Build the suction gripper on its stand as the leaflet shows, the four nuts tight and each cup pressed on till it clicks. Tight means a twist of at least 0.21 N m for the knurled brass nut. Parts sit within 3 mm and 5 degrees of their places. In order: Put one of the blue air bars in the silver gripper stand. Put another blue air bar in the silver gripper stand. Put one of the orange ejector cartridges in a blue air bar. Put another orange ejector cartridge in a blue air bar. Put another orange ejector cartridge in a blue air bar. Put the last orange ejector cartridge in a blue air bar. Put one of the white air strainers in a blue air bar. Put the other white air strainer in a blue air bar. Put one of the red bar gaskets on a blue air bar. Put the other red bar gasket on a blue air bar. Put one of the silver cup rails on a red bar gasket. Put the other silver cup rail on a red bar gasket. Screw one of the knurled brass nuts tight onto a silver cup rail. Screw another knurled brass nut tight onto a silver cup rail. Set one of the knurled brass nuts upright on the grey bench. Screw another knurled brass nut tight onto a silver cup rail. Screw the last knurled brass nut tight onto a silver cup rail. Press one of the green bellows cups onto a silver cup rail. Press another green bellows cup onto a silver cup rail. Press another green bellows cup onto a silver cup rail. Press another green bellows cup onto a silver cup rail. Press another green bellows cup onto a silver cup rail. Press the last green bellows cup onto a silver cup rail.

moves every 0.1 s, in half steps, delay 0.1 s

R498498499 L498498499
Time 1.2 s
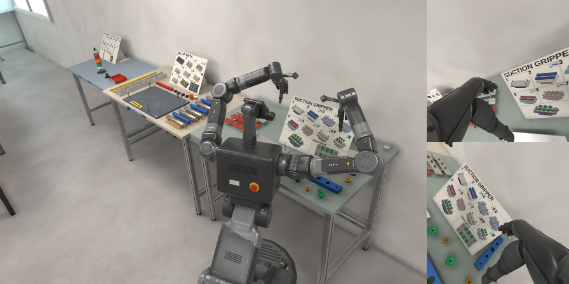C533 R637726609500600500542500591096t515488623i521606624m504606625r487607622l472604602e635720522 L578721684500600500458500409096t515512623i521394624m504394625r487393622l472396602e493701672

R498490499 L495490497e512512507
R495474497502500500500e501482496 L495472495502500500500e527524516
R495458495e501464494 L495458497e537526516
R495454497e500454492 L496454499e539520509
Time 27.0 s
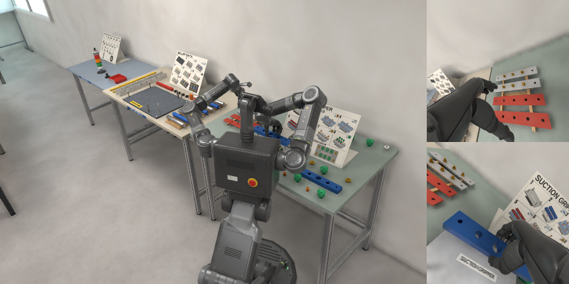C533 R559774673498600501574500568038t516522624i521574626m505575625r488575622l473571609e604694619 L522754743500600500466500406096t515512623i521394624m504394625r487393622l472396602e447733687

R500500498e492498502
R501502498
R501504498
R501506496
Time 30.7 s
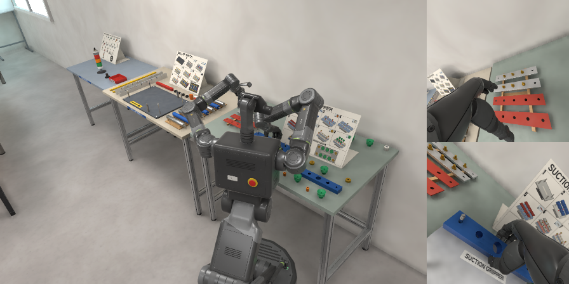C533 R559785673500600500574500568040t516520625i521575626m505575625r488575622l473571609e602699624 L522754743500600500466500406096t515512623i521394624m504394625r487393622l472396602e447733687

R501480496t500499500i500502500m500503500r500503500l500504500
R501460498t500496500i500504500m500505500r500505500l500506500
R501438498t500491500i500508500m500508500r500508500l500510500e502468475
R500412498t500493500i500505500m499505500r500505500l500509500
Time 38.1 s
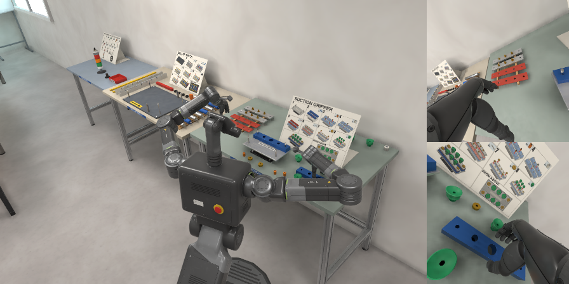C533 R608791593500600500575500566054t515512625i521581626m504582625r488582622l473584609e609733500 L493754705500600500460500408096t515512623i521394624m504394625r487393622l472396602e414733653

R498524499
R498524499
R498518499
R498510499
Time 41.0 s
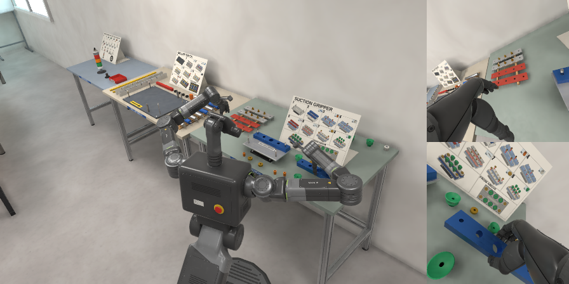C533 R608781594500600500575500566037t517521624i520574626m503574625r488573622l473569609e609732499 L493754705500600500460500408096t515512623i521394624m504394625r487393622l472396602e414733653

R442424557
R428454571t501540484i500474492m501487496e498436595
R420478579e489436610
R418490579e483446611
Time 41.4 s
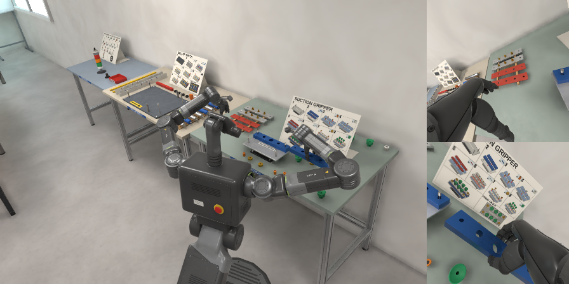C533 R598766604500600500575500567037t517521624i520574626m503574625r488573622l473569609e609721513 L493754705500600500460500408096t515512623i521394624m504394625r487393622l472396602e414733653

R416496580e476454613
R418496579e469464612
R418496579e461470612
R418496579e454474608
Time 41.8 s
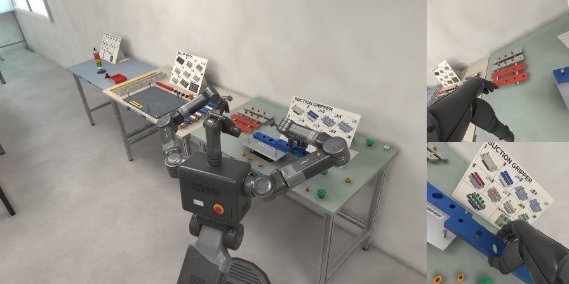C533 R581766621500600500575500567037t516521624i521574626m504574625r488573622l473569609e605711537 L493754705500600500460500408096t515512623i521394624m504394625r487393622l472396602e414733653

R418496579e447478603
R420496579e442488600
R420496577e440494593
R420496577e433498590
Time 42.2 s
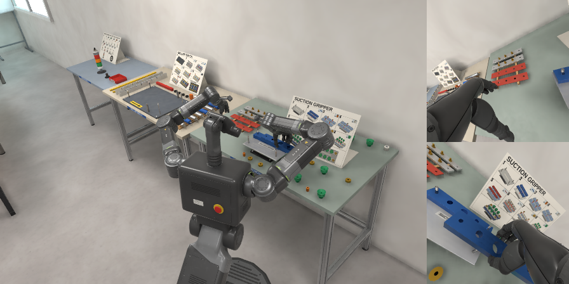C533 R564766638500600500575500567037t516521624i521574626m504574625r488573622l473569609e594707559 L492754705500600500460500408096t515512623i521394624m504394625r487393622l472396602e414733653

R423498574e429500583
R430500568
R443504555
R462506538
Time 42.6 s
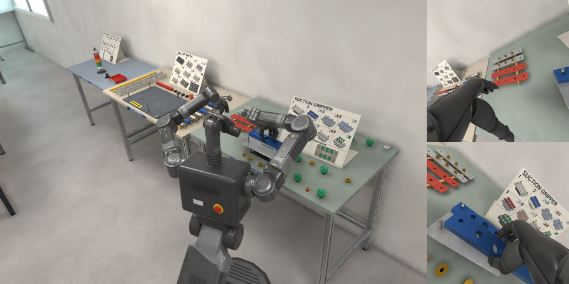C533 R548767654500600500575500567037t516521624i521574626m504574625r488573622l473569609e580707576 L492754705500600500460500408096t515512623i521394624m504394625r487393622l472396602e414733653

R483510516t500540484
R497508503
R501506496
R501500496
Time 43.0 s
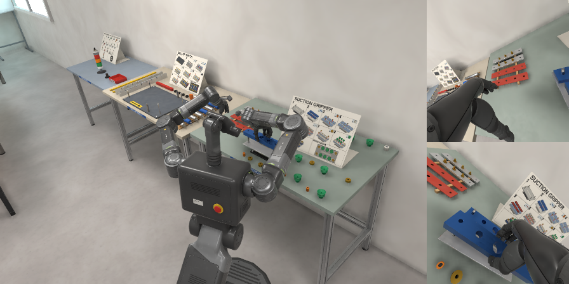C533 R543770659500600500575500567037t515521624i521574626m504574625r488573622l473569609e575709581 L492754705500600500460500408096t515512623i521394624m504394625r487393622l472396602e414733653

R501498498
hold
hold
hold
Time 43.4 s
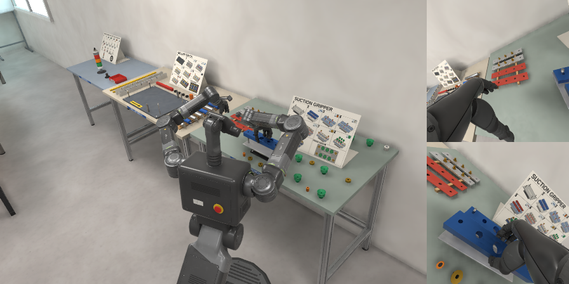C533 R543771659500600500575500567037t515521624i521573626m504574625r488574622l473569609e575710582 L492754705500600500460500408096t515512623i521394624m504394625r487393622l472396602e414733653

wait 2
R501492496
R503492495
hold
R501494496
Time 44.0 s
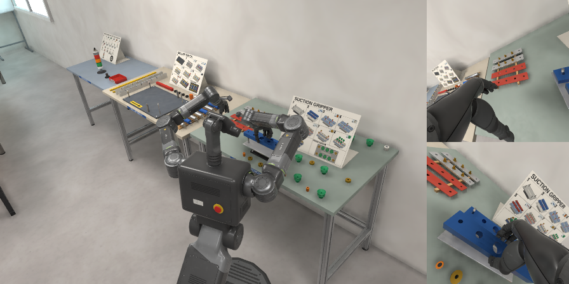C533 R543771659500600500575500567037t515521624i521573626m504574625r488574622l473569609e575710581 L492754705500600500460500408096t515512623i521394624m504394625r487393622l472396602e414733653

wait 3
R500494498500498500500
R500496498500496500500
R499498496
R501500496
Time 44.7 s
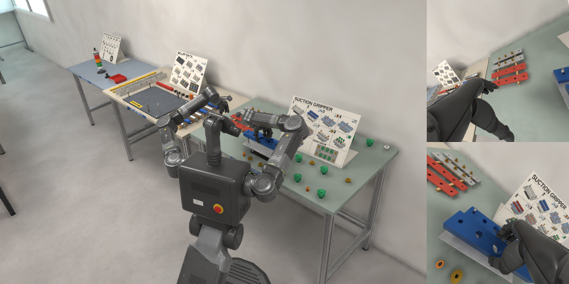C533 R543771659500600500573500568037t515521624i521573626m504574625r488574622l473569609e575710581 L492754705500600500460500408096t515512623i521394624m504394625r487393622l472396602e414733653

R501502496
R501504498
R501504498
R501502496
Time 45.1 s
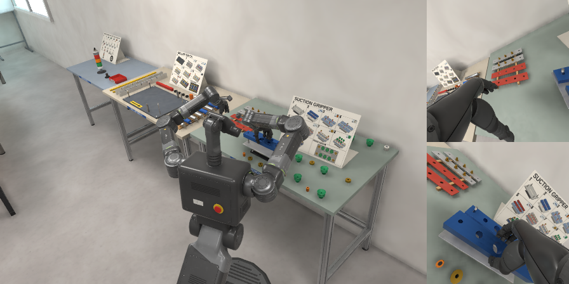C533 R543773659500600500573500568037t515521624i521573626m504574625r488574622l473569609e576711581 L492754705500600500460500408096t515512623i521394624m504394625r487393622l472396602e414733653

R501500496
hold
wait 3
R499496496
R500500498
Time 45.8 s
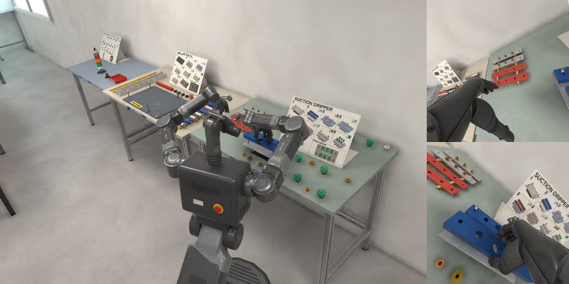C533 R543774659500600500573500568037t515521624i521573626m504574625r488574622l473569609e576711582 L492754705500600500460500408096t515512623i521394624m504394625r487393622l472396602e414733653

R500504498
R500506498e493500506
R499506496
R499504496
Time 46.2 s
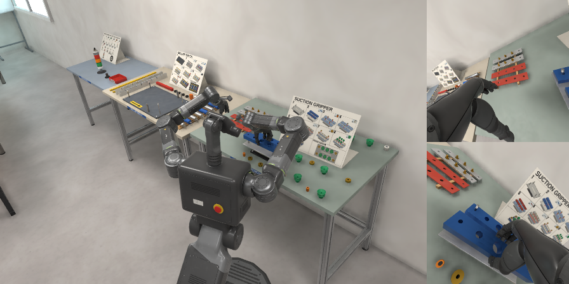C533 R543776659500600500574500568037t515521624i521573626m504574625r488574622l473569609e576712582 L492754705500600500460500408096t515512623i521394624m504394625r487393622l472396602e414733653

R501506496
R501506498
R501506498
R501506496
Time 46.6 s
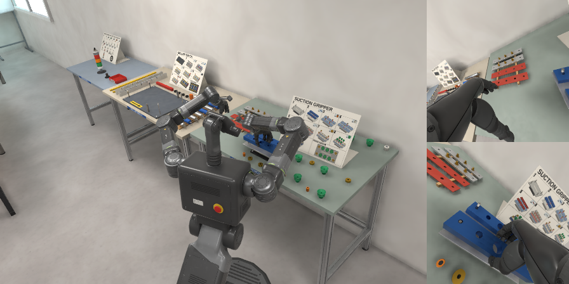C533 R543778659500600500573500568037t515521624i521573626m504574625r488574622l473569609e576713583 L492754705500600500460500408096t515512623i521394624m504394625r487393622l472396602e414733653

R499504496
R499506496
R501506498
R501506498
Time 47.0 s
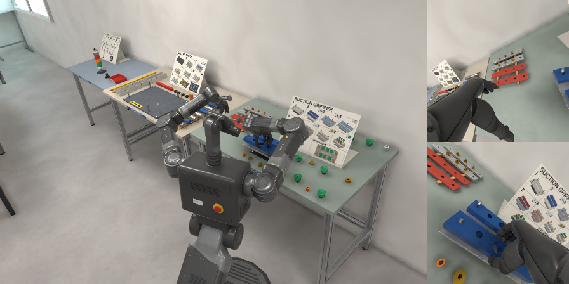C533 R543781659500600500574500568037t515521624i521574626m504574625r488574622l473569609e576714583 L492754705500600500460500408096t515512623i521394624m504394625r487393622l472396602e414732653

R501504498
R499504496
R499506496
R501506498
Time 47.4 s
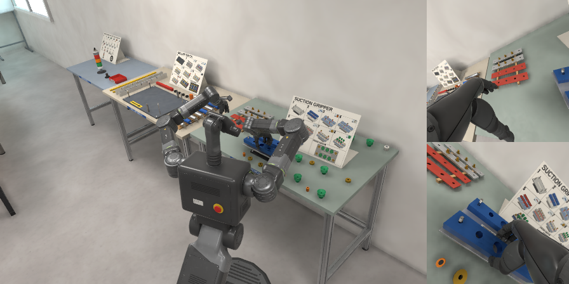C533 R543783659500600500573500568037t515521624i521573626m504574625r488574622l473569609e576715583 L492754705500600500460500408096t515512623i521394624m504394625r487393622l472396602e414732653

R501506498
R501502496
hold
hold
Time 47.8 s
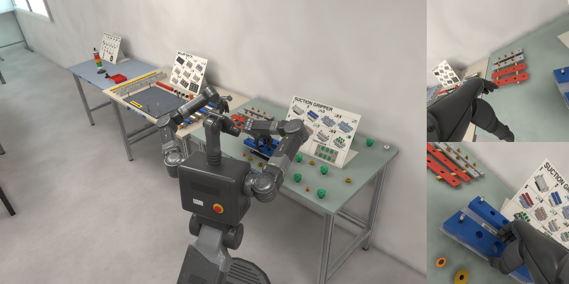C533 R543785659500600500573500568037t515521624i521573626m504574625r488574622l473569609e576717584 L492754705500600500460500408096t515512623i521394624m504394625r487393622l472396602e414732653

R501494498t500536487i500477493m500489496
Rt500517496i500489498m500495499r500497499
Rt500499500i500501500m500501500r500501500
R500490498l500501500
R499486496t500499500i500502500m500502500r500502500l500503500
R501482496t500499500i500502500m500502500r500503500l500504500
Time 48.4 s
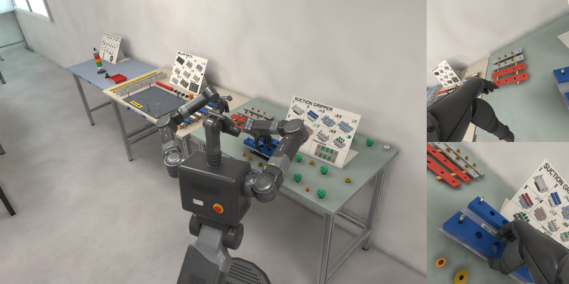C533 R543784659500600500573500568042t515518625i521575626m504575626r488575622l473569609e576716584 L492754705500600500460500408096t515512623i521394624m504394625r487393622l472396602e414732653

R501470496t500497500i500504500m500504500r500504500l500505500
R501454498t500491500i500508500m500509500r500509500l500510500e492472494
R500440498t500493500i500506500m500506500r500506500e492468492
R500438498t500496500i500502500m500502500r500503500l500507500e492470492
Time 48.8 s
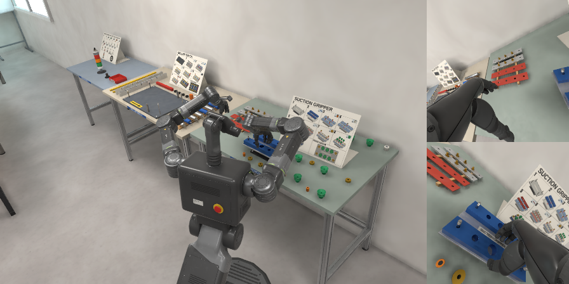C533 R543777659500600500574500568053t515513625i521581626m504582626r488581622l473577609e576713583 L492754705500600500460500408096t515512623i521394624m504394625r487393622l472396602e414733653

R501458496l500505500e497484495
R501482498t500501500r500499500e500496498
hold
hold
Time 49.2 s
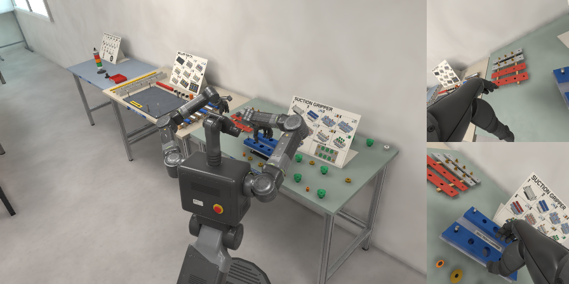C533 R543771659500600500573500568055t515511625i521582626m504582626r488582622l473584609e575709581 L492754705500600500460500408096t515512623i521394624m504394625r487393622l472396602e414733653

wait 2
Ri500501500
Rt500495501i501507501m501504500r500493498l500498500
Rt500486501i501513501m501512501r500476489l502482498
Rt500479499i502520499m502520500r502460465l505461484
